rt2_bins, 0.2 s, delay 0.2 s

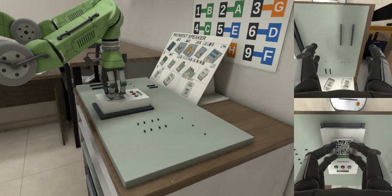R 429 -48 944, 2 0 -100, -8 100 0, 32, tips 19 -24 146, 18 24 146, -18 23 146, -18 -25 146. L 457 214 992, 0 0 -100, -5 100 0, 126, tips 19 74 147, 18 -74 147, -18 -74 147, -18 75 146. Base. Camera 272 -703 1184, 37 85 -36, 92 -40 1

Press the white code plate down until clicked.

0 128 128 128 128 128 128 255 128 138 124 128 115 122 128 115 122 128 141 122 128 128 128 128 128 128 0 128 128 128 128 128 128 128 128 128 128 128 128 128 128 128
